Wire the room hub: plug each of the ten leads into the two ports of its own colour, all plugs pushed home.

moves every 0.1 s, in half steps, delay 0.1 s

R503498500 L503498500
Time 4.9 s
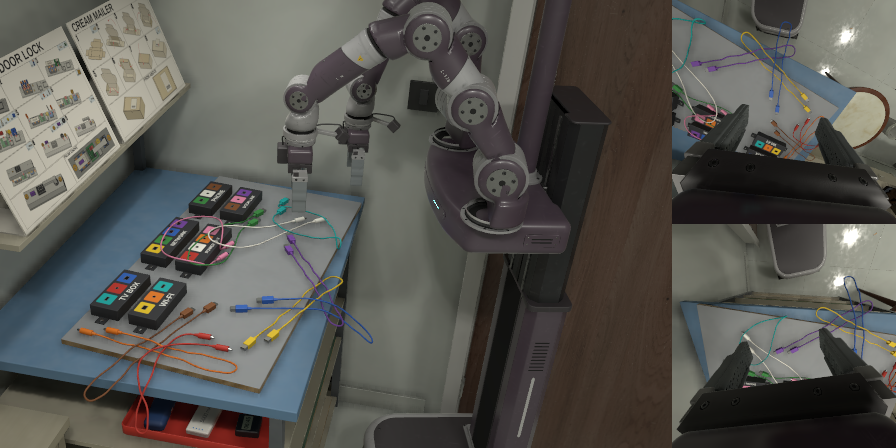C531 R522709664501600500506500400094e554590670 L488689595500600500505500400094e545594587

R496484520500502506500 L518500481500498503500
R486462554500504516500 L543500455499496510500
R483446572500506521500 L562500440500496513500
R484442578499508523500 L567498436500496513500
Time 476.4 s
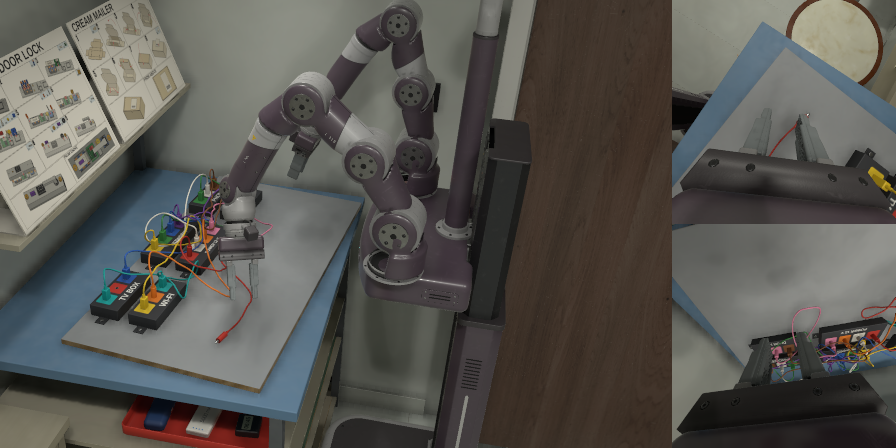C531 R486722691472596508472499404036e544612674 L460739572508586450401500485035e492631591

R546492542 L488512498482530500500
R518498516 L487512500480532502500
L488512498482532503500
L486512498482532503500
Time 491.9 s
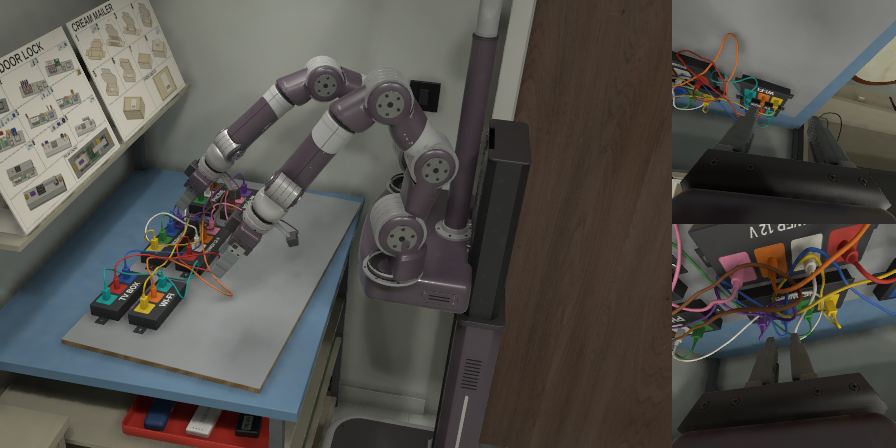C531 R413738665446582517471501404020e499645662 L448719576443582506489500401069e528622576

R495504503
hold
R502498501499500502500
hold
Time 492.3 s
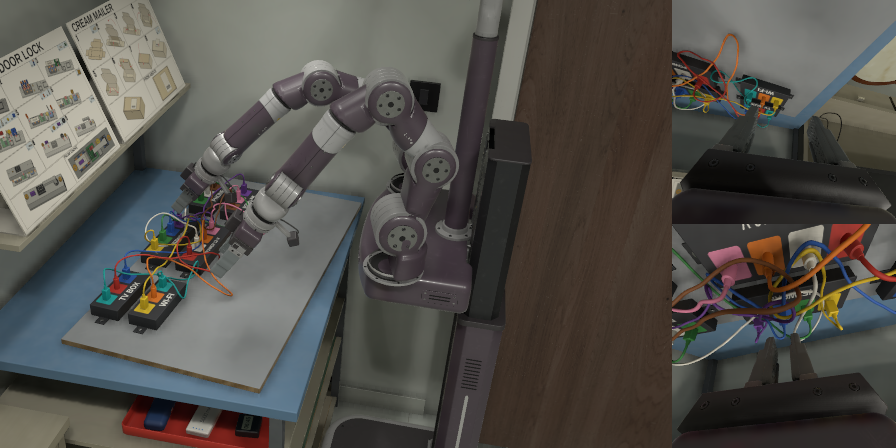C531 R411739665445582517471501404020e497648662 L448719577443582506489500401069e529622576

hold
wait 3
R503498503
hold
hold
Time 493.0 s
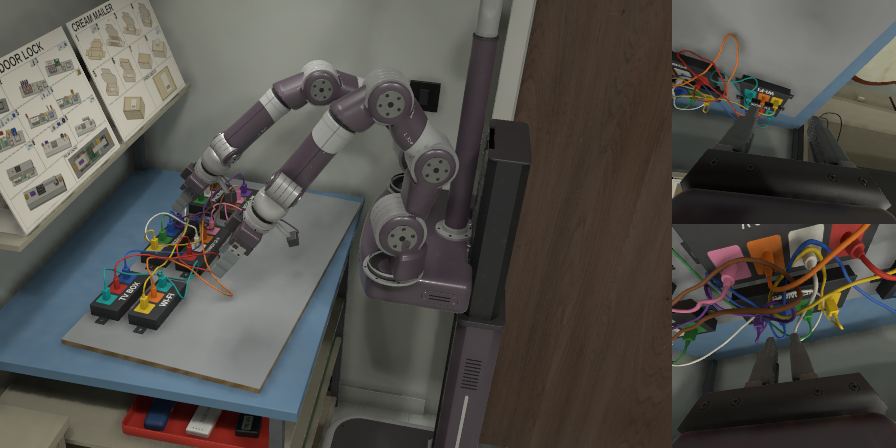C531 R411739666445582517471500404020e497648662 L448719577443582506489500401069e528622576

hold
R492510504
R484522507
R481528507
R481528507
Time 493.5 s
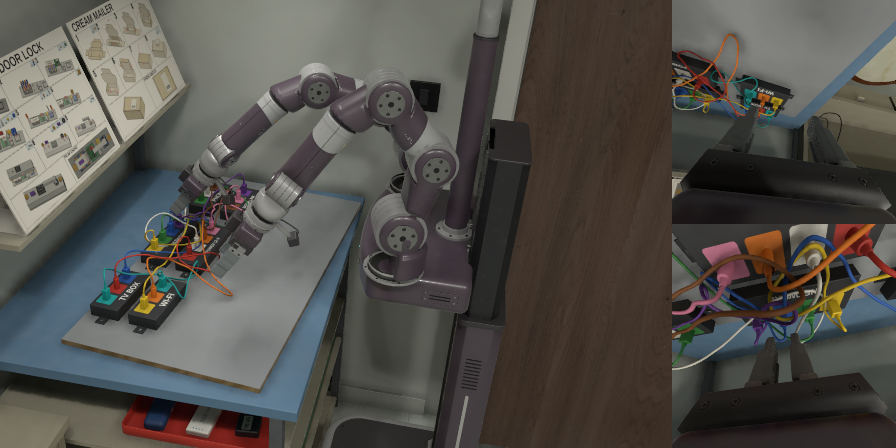C531 R409742666445582517471500404020e495651662 L448719577443582506489500401069e528622576

R481528507
R481524507
R488518505
R495510503
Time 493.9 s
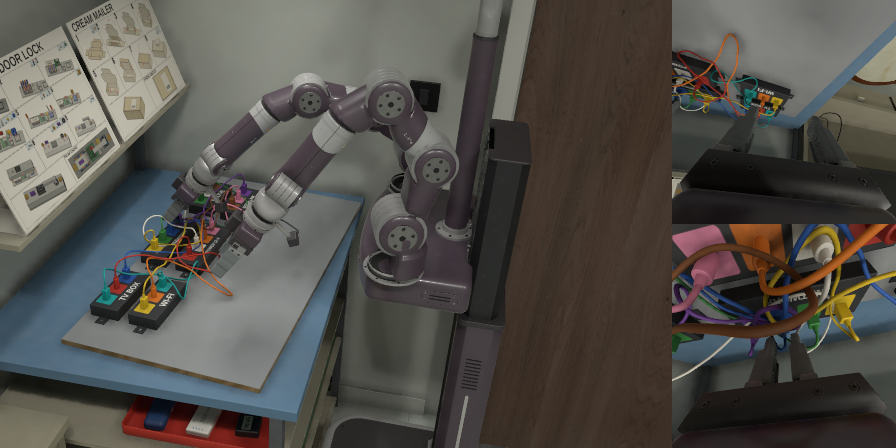C531 R404748668445582517471500404020e491657663 L448719577443582506489500401069e528622576

R497504503
hold
hold
R500500503500502500480
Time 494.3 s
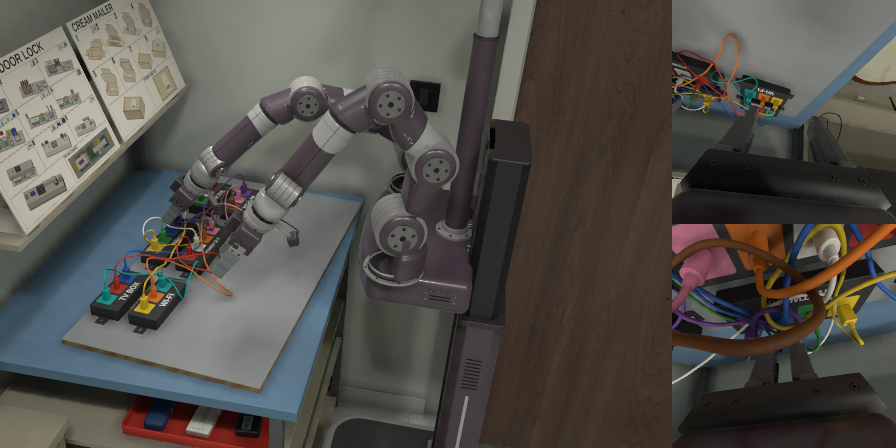C531 R403749668445582517471500404020e490659663 L448719576443582506489500401069e528622576

hold
hold
hold
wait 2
R503506500
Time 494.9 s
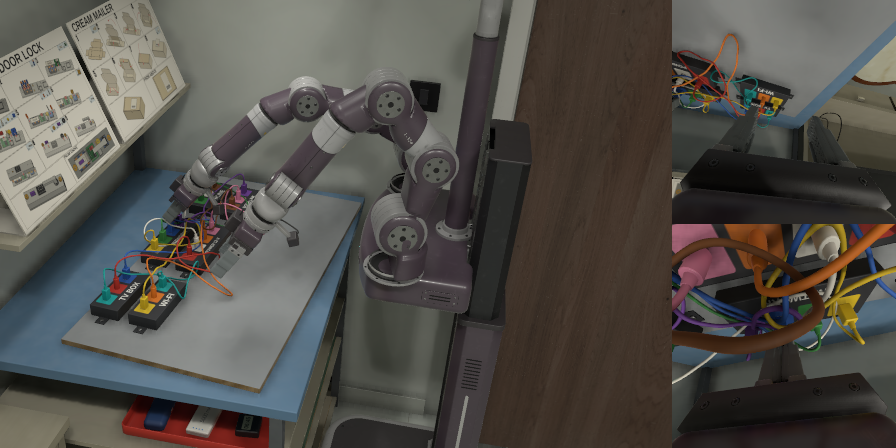C531 R403749668445582517470500404005e490659663 L448719577443582506489500401069e528622576

R504512501
R509526502498500496500
R513540500498500493500
R514546502499500492500
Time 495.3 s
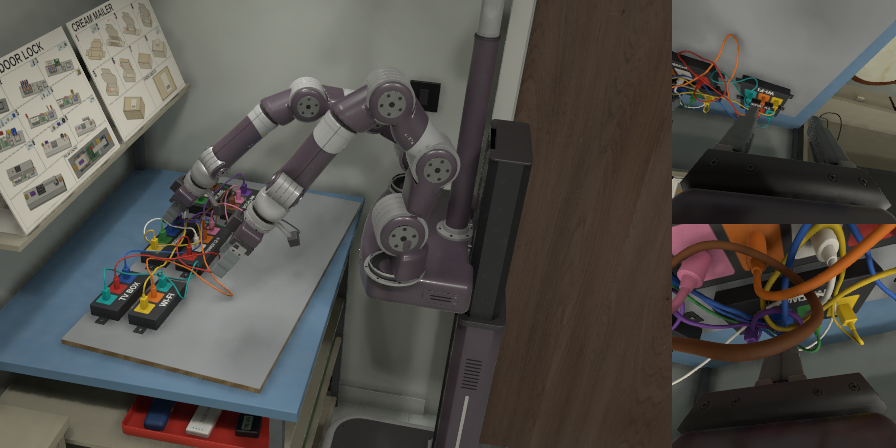C531 R403750668445582517471499404005e489659663 L449719576443582506489500401069e528622576

R516550503499500489500
hold
R512542505499500492500
R509532505
